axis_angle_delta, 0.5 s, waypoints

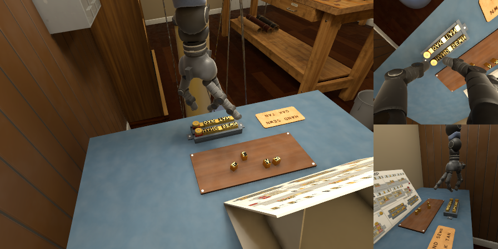R 163 -705 131, 4 0 -100, 99 -16 4, 78, tips 0 -26 177, 15 25 178, -15 125 156. Base. Camera 353 -1179 528, -34 65 -68, 92 38 -10

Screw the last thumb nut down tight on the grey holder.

position: 6.7 -0.8 -0.7; rotation: 0.00 0.05 1.00 38.8; gripper: 7.9; thumb: 0.0 0.0 0.0; index: 0.0 0.0 0.0; middle: 0.0 0.1 -0.1
base: 0.0 0.0 0.0
